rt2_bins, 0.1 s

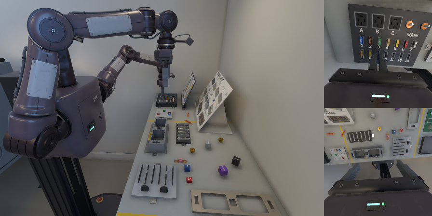R 437 80 355, 0 0 -100, 0 -100 0, 110. L 363 702 62, 0 1 -100, 1 -100 -1, 4. Base. Camera 481 -571 536, -9 90 -43, 100 9 -2

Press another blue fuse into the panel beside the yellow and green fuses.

0 128 128 128 128 128 128 0 128 128 126 128 128 128 254 128 128 128
